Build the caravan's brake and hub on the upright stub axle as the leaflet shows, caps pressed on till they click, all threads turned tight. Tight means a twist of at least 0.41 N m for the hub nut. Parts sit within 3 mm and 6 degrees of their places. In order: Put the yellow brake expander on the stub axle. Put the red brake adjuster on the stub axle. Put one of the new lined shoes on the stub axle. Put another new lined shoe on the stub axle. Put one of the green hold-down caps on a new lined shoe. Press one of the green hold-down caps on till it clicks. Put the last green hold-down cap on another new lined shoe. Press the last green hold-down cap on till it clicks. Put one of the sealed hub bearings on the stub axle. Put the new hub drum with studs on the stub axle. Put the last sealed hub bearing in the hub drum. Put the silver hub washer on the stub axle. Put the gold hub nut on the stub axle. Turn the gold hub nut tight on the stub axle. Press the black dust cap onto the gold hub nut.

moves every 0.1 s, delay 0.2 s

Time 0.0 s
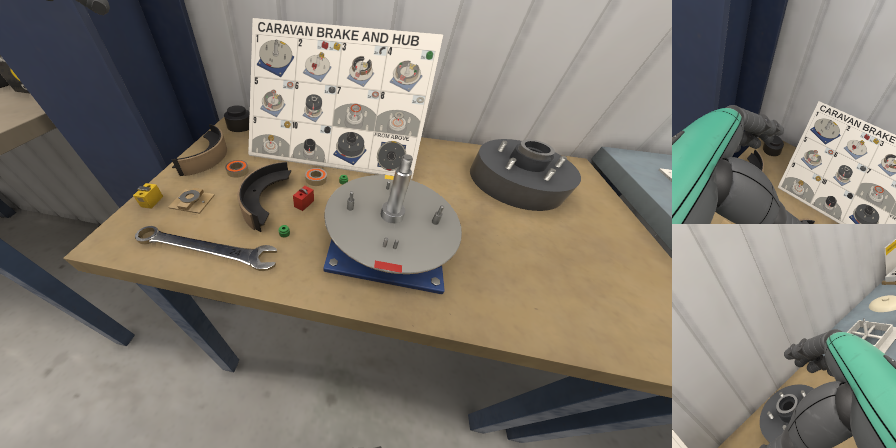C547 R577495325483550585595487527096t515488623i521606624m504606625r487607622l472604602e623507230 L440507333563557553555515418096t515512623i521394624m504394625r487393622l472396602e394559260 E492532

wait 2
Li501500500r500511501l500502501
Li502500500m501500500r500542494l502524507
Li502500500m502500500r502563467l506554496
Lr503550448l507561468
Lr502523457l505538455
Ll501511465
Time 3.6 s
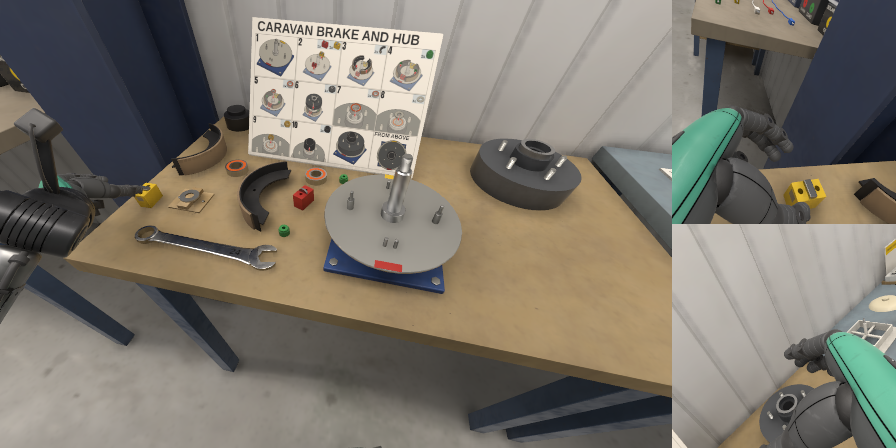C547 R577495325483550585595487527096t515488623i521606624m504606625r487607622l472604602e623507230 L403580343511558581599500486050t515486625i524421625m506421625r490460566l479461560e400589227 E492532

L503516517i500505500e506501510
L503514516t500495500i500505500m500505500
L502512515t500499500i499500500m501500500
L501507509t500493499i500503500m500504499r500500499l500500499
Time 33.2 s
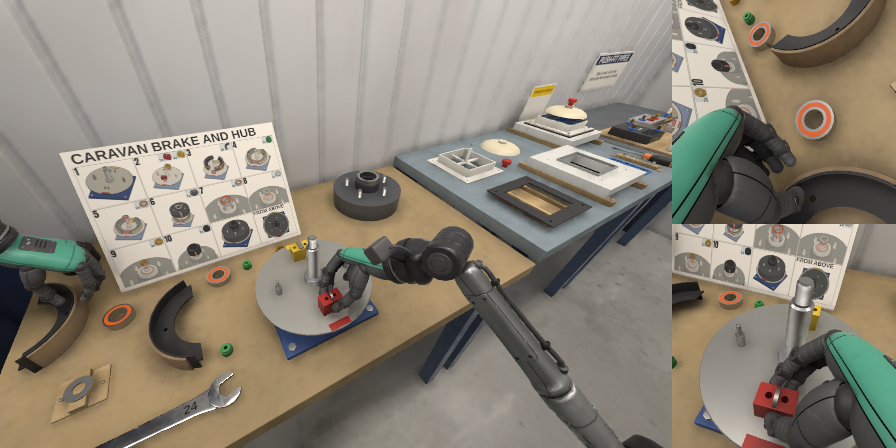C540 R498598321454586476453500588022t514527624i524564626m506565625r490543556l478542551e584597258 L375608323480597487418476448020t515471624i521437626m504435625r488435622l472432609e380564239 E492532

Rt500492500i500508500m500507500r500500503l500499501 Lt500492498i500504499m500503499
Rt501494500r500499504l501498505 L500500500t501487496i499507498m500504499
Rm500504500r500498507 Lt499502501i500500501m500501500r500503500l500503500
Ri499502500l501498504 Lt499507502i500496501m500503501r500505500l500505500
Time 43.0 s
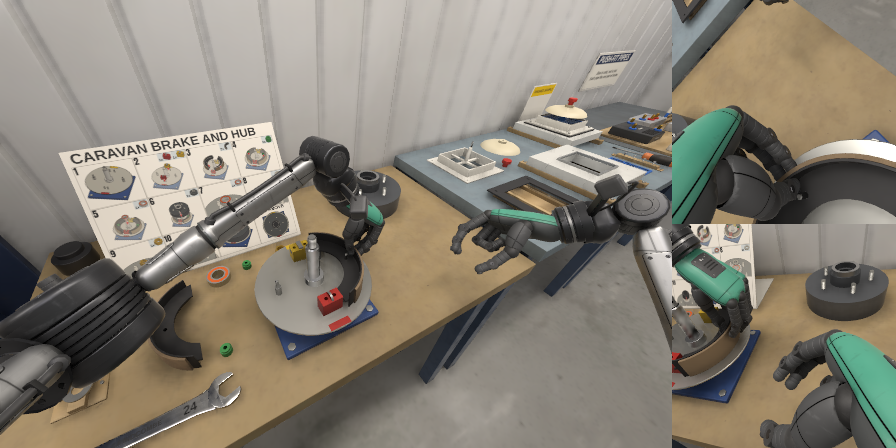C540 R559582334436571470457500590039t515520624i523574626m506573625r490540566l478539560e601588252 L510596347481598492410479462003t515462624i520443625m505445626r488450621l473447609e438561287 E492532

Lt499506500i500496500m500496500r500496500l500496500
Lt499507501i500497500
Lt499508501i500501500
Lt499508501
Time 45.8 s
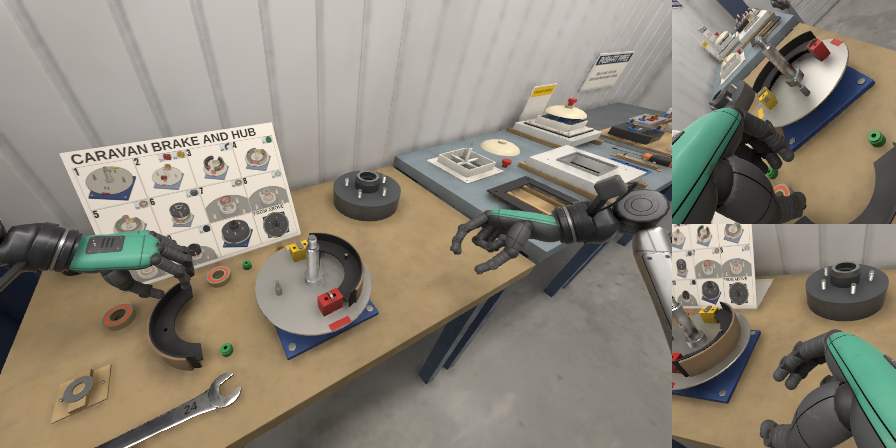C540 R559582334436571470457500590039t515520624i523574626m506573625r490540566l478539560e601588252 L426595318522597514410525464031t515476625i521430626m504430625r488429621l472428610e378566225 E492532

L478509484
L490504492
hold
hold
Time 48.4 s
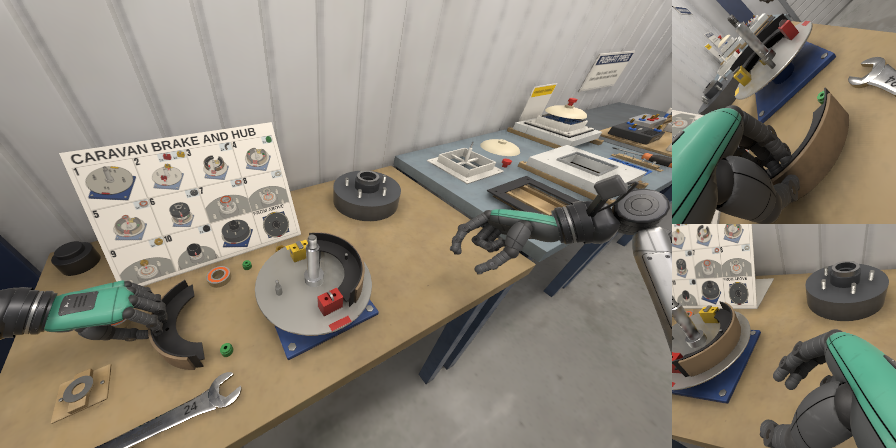C540 R559582334436571470457500590039t515520624i523574626m506573625r490540566l478539560e601588252 L417613309527595516412531464003t516460621i520442624m504442624r488440622l472440610e379569214 E492532

Li500513495l501502500
Lt501484494
Ll500502500
L500497500t500483493i499513495e497495500
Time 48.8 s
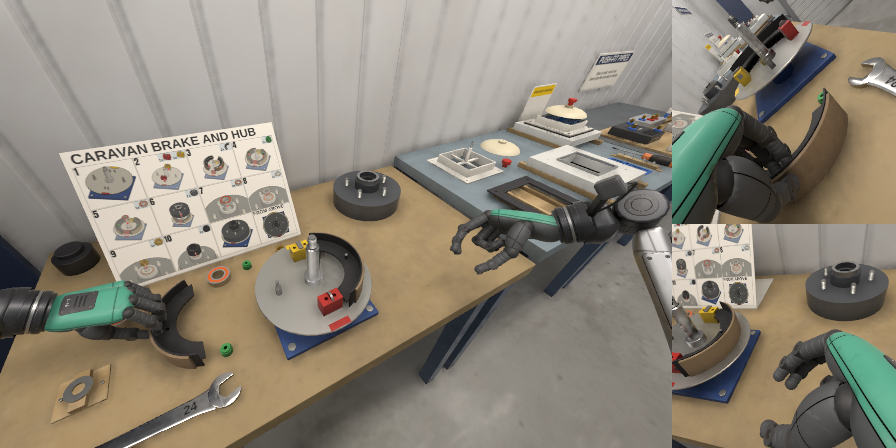C540 R559582334436571470457500590039t515520624i523574626m506573625r490540566l478539560e601588252 L417613309527595516412531464002t517460622i521442624m504443624r487441621l472442610e379569214 E492532

L500484500i499514495m500504499
L504470501500500501500
L520465505498500503500
L537467510497501505500
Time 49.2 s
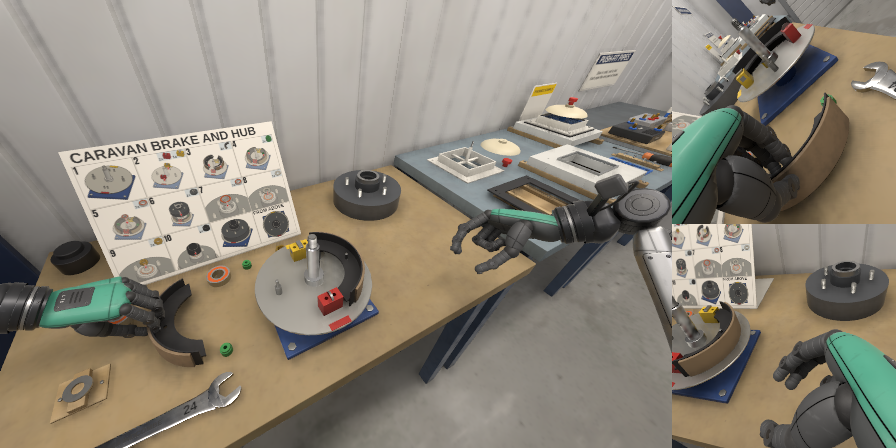C540 R559582334436571470457500590039t515520624i523574626m506573625r490540566l478539560e601588252 L417609309527595516412531464003t516460622i520441625m504443624r487441621l472444610e378566214 E492532

L546471513497501505500
L548473514498500504500
L549474514498500503500
L549474513498501503500
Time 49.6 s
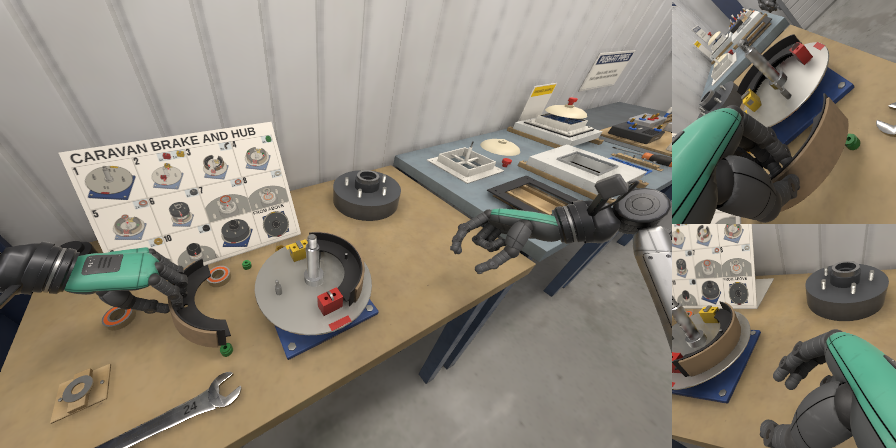C540 R559582334436571470457500590039t515520624i523574626m506573625r490540566l478539560e601588252 L435595314519598511409522464002t516460622i520442625m504443624r487441621l472444610e378565225 E492532

L548474513498501503500
L548474513498500503500t499483493i500515494m501505498r500502500
L547474513498500504500
L544478512498500505500
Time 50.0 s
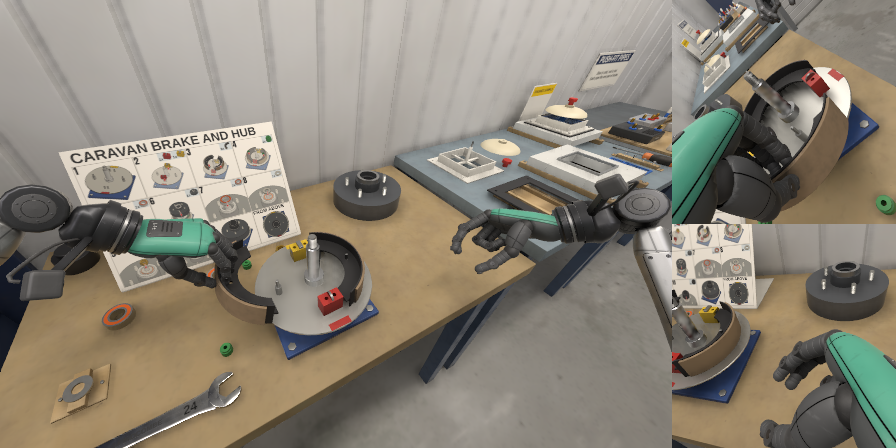C540 R559582334436571470457500590039t515520624i523574626m506573625r490540566l478539560e601588252 L453586319514599507408516464002t516460622i520442625m504443624r487441621l472444610e383569239 E492532

L529494508498500503500r501504499
L514510504499500502500
L503512501
hold
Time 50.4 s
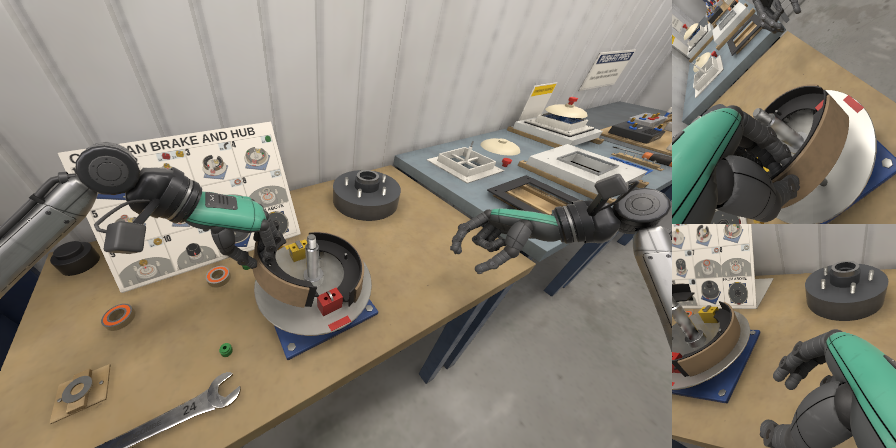C540 R559582334436571470457500590039t515520624i523574626m506573625r490540566l478539560e600588252 L467581324508600503407509463002t516460622i520442625m505443625r488441622l472444610e392570257 E492532

L499499499500500499500
hold
hold
L500499500
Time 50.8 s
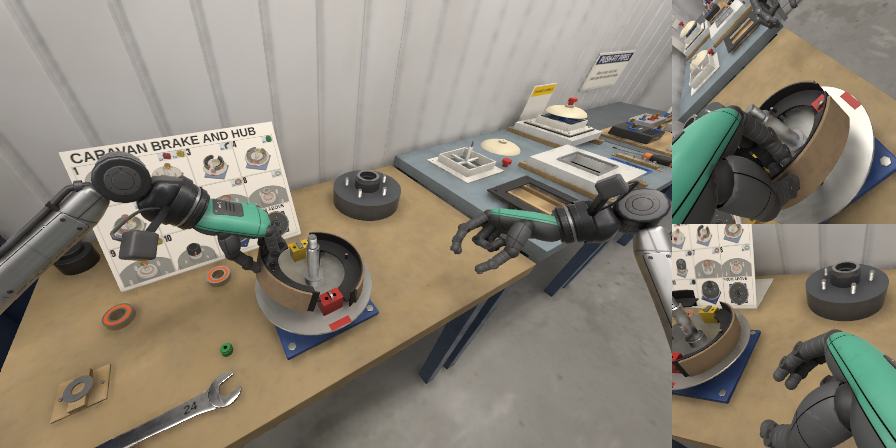C540 R559582334436571470457500590039t515520624i523574626m506573625r490540566l478539560e601588252 L468584324508600503407508464002t516460622i520442625m505443625r488441622l472444610e393571257 E492532

L499501499501501499500
L499504499502501498500
L499504499502501497500
L500504499502501497500
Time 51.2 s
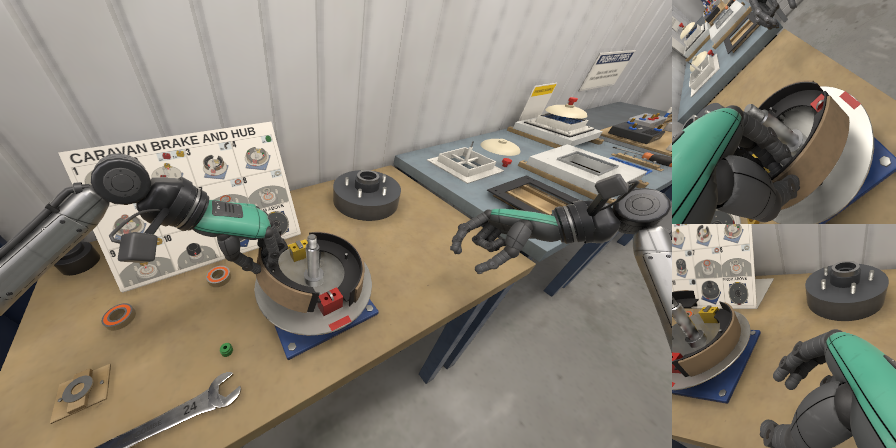C540 R559582334436571470457500590039t515520624i523574626m506573625r490540566l478539560e601588252 L468584324509600504407509464002t516460622i520442625m505443625r488441622l472444610e393571257 E492532

L500505498502501497500
L500505498
L499504499501501499500
L500504500
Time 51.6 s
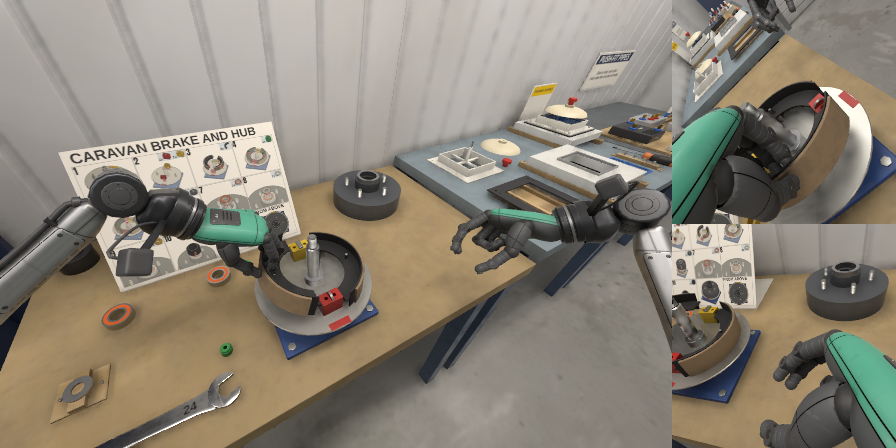C540 R559582334436571470457500590039t515520624i523574626m506573625r490540566l478539560e601588252 L468587323513599506407514466002t516460622i520442625m505443625r488441622l472444610e392573253 E492532

L500504499t499484493m500505497
L500505499500500499500
L500503500501500498500
L501502500502500497500
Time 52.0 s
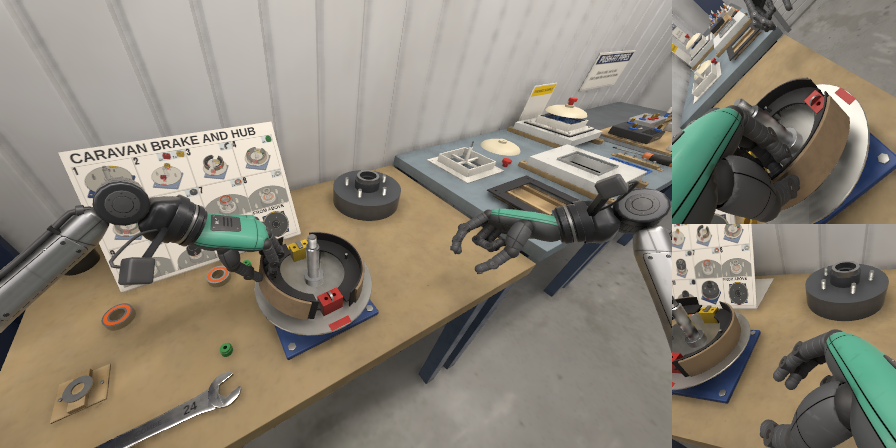C540 R559582334436571470457500590039t515520624i523574626m506573625r490540566l478539560e601588252 L468590323513599507407515467002t516460622i520442625m504443624r488441622l472444610e392574252 E492532

L501501500502500497500
L501503500501500497500
L501503500501500498500
L500504500
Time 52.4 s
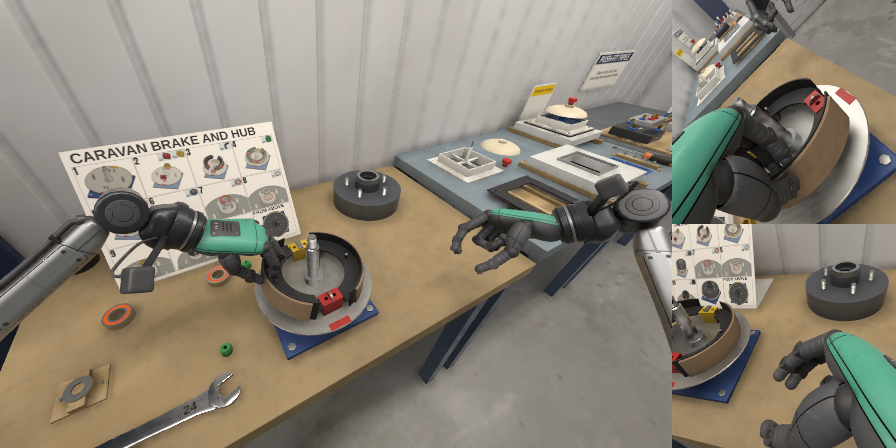C540 R559582334436571470457500590039t515520624i523574626m506573625r490540566l478539560e601588252 L468591324517598509407519467002t516460622i520442625m504443624r488441622l472444610e392575250 E492532

L499504500501500498500
L499505499502500497500
L499505499502500496500
L498505498502500496500
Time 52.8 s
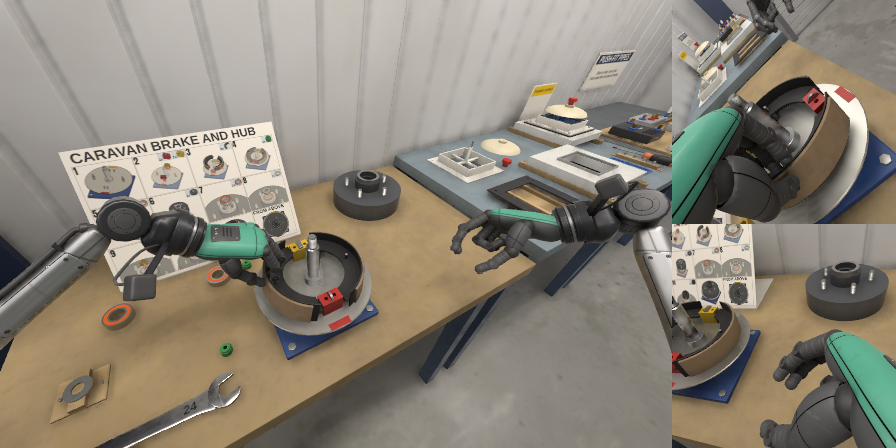C540 R559582334436571470457500590039t515520624i523574626m506573625r490540566l478539560e601588252 L468593324520597510408522467002t516460622i520442625m504443624r488441622l472444610e391577248 E492532

L498505499503500495500
L499505499503500495500
hold
hold
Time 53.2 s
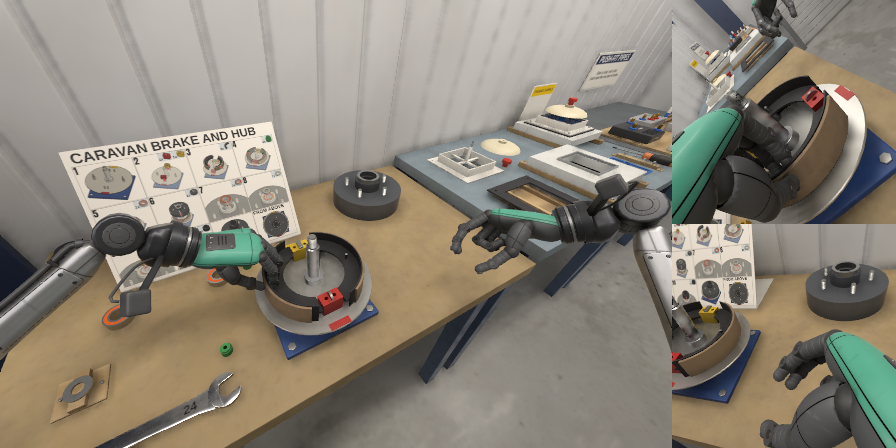C540 R559582334436571470457500590039t515520624i523574626m506573625r490540566l478539560e601588252 L468596324525596513410528468002t516460622i520443625m504443624r488442622l472444610e391578245 E492532

L500499500
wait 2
Rt500498500i500503500m500498499
Rt500490502i498513502m499485490
Rt500478501i496524500m499475474
Rt500473499i493526498m500474459
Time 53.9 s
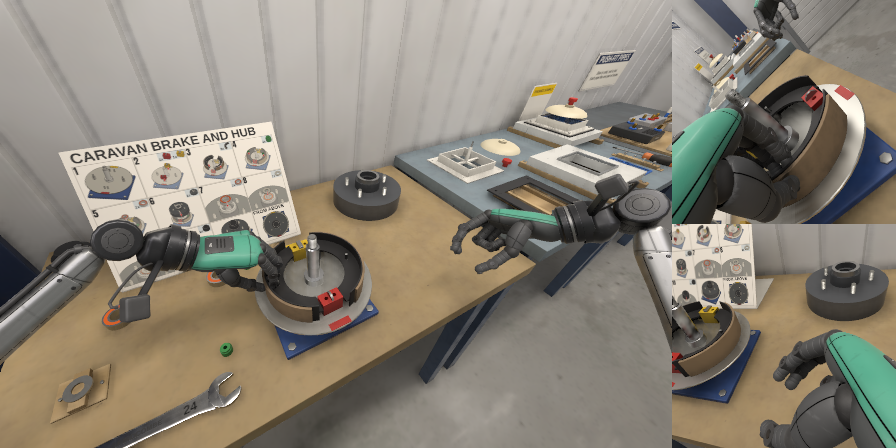C540 R559582334436571470457500590039t515520624i523574626m506573625r490540566l478539560e601588252 L468596324527595514410530468002t516460622i520443625m504444624r488442622l472444610e391579243 E492532

Rt500478497i494518496m502487462
Rm501497478
Rm500500491 Lt498484494
hold
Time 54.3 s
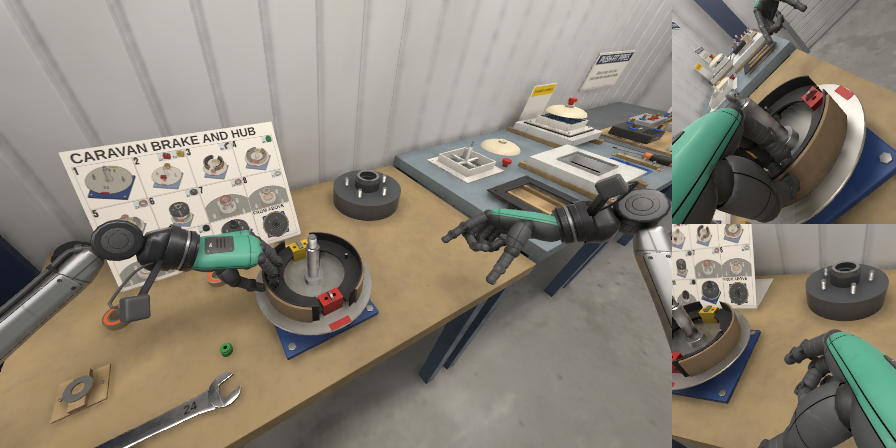C540 R559582334436571470457500590066t515492624i517603625m506544584r490540566l478539560e601588252 L468596324527595514410530468002t516460622i520443625m504444624r488442622l472444610e391579243 E492532

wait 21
Lt498483493i500515494m500503499r500502499
Rt500504501i499497501 L500500500t498488495i500510496m500502499r500501500
Lt499496499i500503499m500501500
Lt500501500i499499500m500499500r500499500l500499500
Lt500501500i499499500m500499500r500499500l500498500
